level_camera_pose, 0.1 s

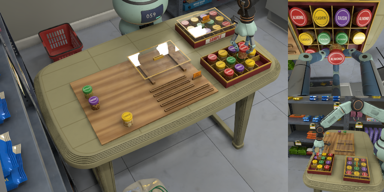R 417 919 1139, 8 99 -7, 100 -8 -4, 39, tips 0 -28 146, 24 15 146, -23 14 146. Base. Camera 1048, -5 73 68, 100 6 0
R604730535508599493600492496039t500500500i500500500m500500500 B500500500

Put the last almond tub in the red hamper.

R616730536508599493600491496024t500517493i477488489m522488489
